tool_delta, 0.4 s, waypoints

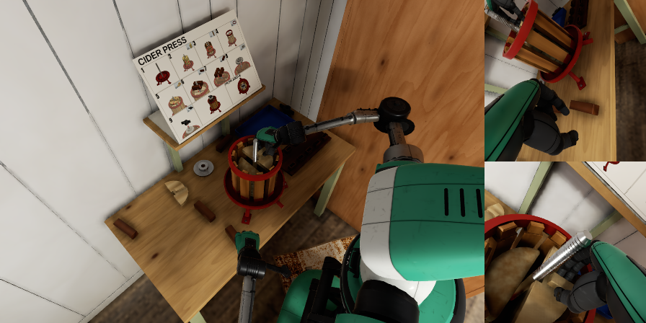R 65 902 729, -8 100 6, -71 -10 70, 13, tips 15 34 124, 23 62 125, 6 61 125, -10 43 56, -22 42 51. L 2 975 362, -22 97 7, -17 3 -98, 15, tips 15 -26 125, 15 -68 126, 6 -44 74, -10 -40 66, -22 -39 60. Base. Camera 1168, -1 80 60, 100 1 0

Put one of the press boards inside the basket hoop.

R499499502499499499487t502518494i499492497m499491496r500500500l500500500 L500500500500500500499t500501500i500500500m500500500r500500500l500500500 B500500500
